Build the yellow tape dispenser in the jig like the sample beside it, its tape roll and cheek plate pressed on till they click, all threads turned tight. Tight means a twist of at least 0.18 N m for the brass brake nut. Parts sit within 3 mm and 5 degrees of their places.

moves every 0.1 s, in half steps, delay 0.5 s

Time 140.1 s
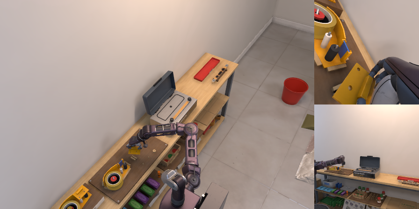C546 R447881511501600500400501492025t514514591i514565591m505538553r492535547l482535543e535835513

R452498449498438500500e416508481
R456500452500442500500e418508477
R468508466500458502500
R484516482500478500500
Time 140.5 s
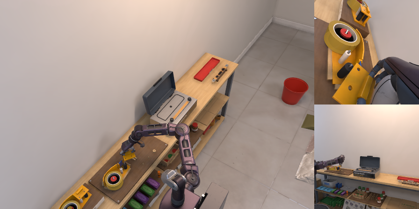C546 R436880501501600501413502450025t514514591i514565591m505538553r492535547l482535543e521837512

R497514494502492500500
hold
hold
hold
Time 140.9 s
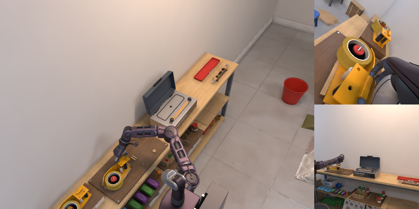C546 R428881492501600500439501421025t514514591i514565591m505538553r492535547l482535543e505839508

R500500498500500500500
R502502496498500498500
R504504497
R502504496
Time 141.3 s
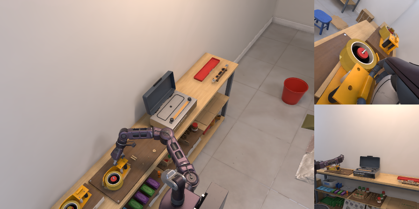C546 R427883492501600501442502419025t514514591i514565591m505538553r492535547l482535543e504840508

R502504498
R500504498
R500506498
R501508496
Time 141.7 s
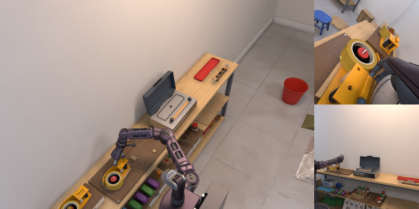C546 R428884492502600500442501419025t514514591i514565591m505538553r492535547l482535543e504840508

R501510496
R500508498
R500504498
R500500498502498500500
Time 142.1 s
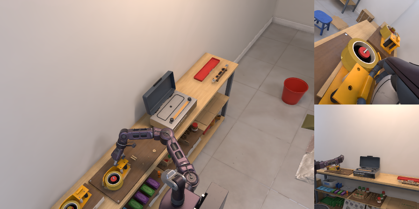C546 R428885492502600500442501419025t514514591i514565591m505538553r492535547l482535543e504841508

hold
hold
R500504498
R500508498
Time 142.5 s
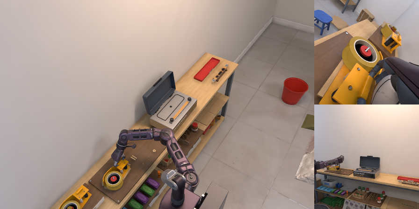C546 R428886492502600500442501419025t514514591i514565591m505538553r492535547l482535543e504842508

R500512498
R500516498
R500520498
R500522498
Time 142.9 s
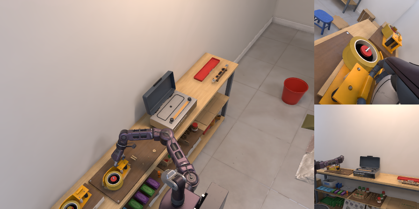C546 R428886492502600501442502418025t514514591i514565591m505538553r492535547l482535543e504842508

R500526498t503516496i501485496r499501499
R500528498t501516496
hold
hold
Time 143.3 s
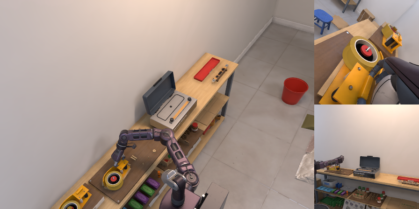C546 R428887492501600501442501418025t514514590i514565590m505538553r492535547l482535543e504843508

hold
R500512498500500498500t501508499i501492499
R500498498500500500500t501500500i500499500
R500496498t499498500i500502500
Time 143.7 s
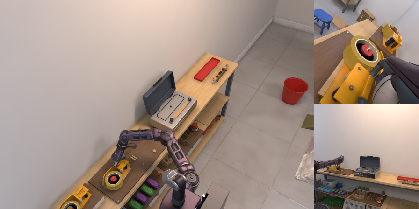C546 R428887491501600501442501418025t513514590i513565590m505538553r491536547l482535543e504843508

R500494498t498498500
R501492496t498498500
R501488496t500499500
R500474498e498482498
R500460498e502474496
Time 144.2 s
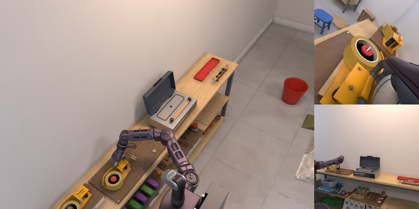C546 R428887492501600501442501418027t513513590i513566590m505538553r491536547l482535543e504843509

R500454498m500500502r500500501l500500501
R501458496t500499500i499501501m500499505r500499503
R500472498m500498506r500498506l500498505
Rm500499506r500499504l500499503
